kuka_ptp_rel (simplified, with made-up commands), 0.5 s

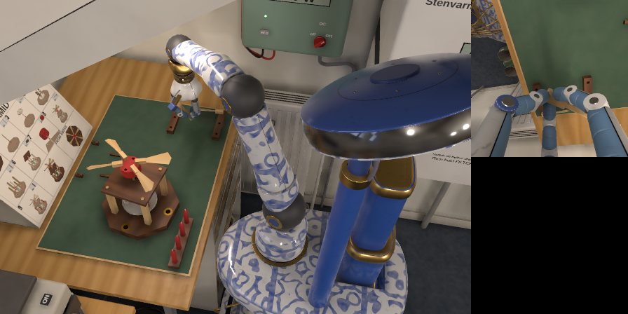R joints 22 19 -25 93 6 70 -7, 387 -306 986, -4 -3 -100, 76 -65 -1, 7, tips 0 -9 146, 12 7 146, -11 6 146. Torso joints 447. Base. Camera 52 721 2062, 12 -63 -77, -98 -19 0

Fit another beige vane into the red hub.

PTP_REL {A1 -14.94, A2 -5.71, A3 1.47, A4 -3.46, A5 -3.01, A6 8.43, A7 37.78}
GRIP(0.0)
SET_thumb({thumb_x 0.0, thumb_y -1.4, thumb_z 0.0})
SET_index({index_x -0.1, index_y 1.2, index_z 1.1})
SET_middle({middle_x 1.3, middle_y 1.0, middle_z -1.0})
